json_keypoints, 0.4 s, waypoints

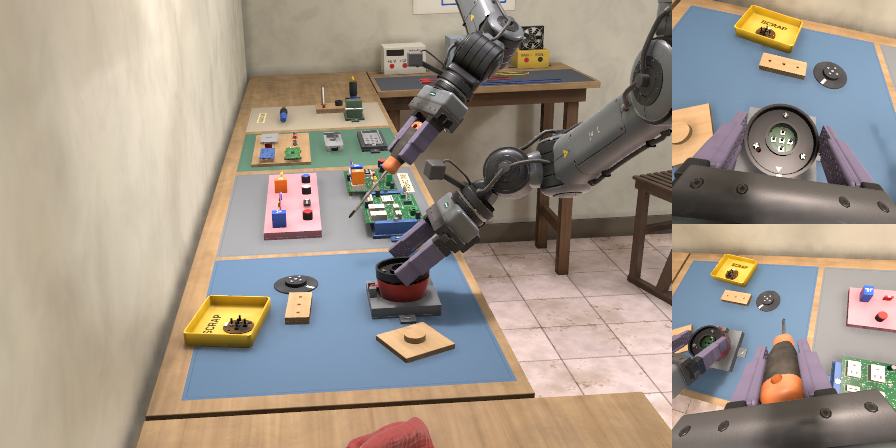R 313 -182 187, 67 23 -71, 32 -95 0, 33. L 344 24 68, 77 -2 -64, -4 -100 0, 82. Base. Camera 506 1176 544, -5 -94 -33, -100 7 -4
{"right": {"points": [233.5, -208.8, 272.4, 304.9, -156.6, 187.2, 321.9, -206.5, 187.2]}, "left": {"points": [252.4, 27.1, 145.4, 342.6, -26.7, 68.1, 346.2, 75.0, 68.5]}, "base": [0.0, 0.0, 0.000]}

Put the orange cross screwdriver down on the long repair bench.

{"right": {"points": [233.4, -208.6, 272.8, 307.0, -162.5, 187.6, 319.8, -200.1, 187.6]}, "left": {"points": [253.9, 22.4, 148.6, 342.8, -27.4, 68.0, 346.3, 72.0, 71.8]}}
